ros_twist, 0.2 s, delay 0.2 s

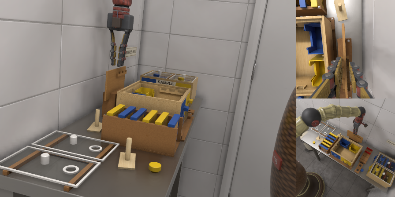R 726 -415 214, 0 0 -100, 99 -11 0, 16. Base. Camera 444 682 349, 13 -96 -24, -98 -15 11

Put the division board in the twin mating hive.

twist: {linear: {x: 0.000, y: 0.002, z: -0.032}, angular: {x: 0.00, y: 0.00, z: 0.00}}
gripper: {position: 0.016}
cmd_vel: {linear: {x: 0.000, y: 0.000}, angular: {z: 0.00}}
